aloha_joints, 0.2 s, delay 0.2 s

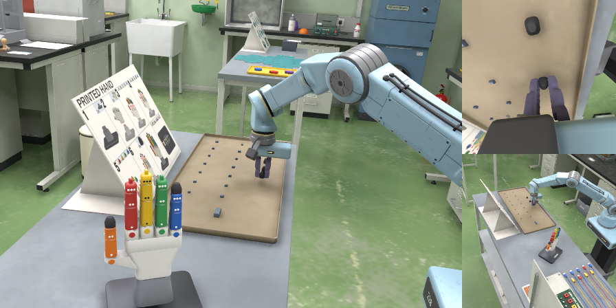R joints 31 61 -19 64 0 69 17, 564 -424 931, -1 1 -100, -100 -5 1, 14. Torso joints 583. Base. Camera 458 721 1430, 15 -92 -37, -98 -19 7
[0.545, 1.056, -0.330, 1.121, 0.006, 1.205, 0.295, 0.19, 0.583, 0.000, 0.000, 0.000]

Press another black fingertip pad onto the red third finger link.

[0.409, 0.897, -0.288, 1.307, -0.042, 1.153, 0.219, 0.01, 0.583, 0.000, 0.000, 0.000]
